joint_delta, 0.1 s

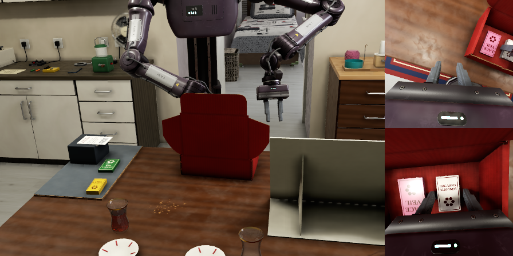R joints 32 13 -68 72 -38 -66 118, 464 -18 25, 32 -11 -94, -30 -95 1, 63. L joints 30 69 -70 123 -37 -49 112, 388 232 146, 44 -1 -90, -1 -100 0, 34. Torso joints 852. Base. Camera 1788 -88 658, -93 1 -35, 3 100 -5

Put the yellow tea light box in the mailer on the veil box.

R480504557549448452506500 L500500500500501500500500 B500500500
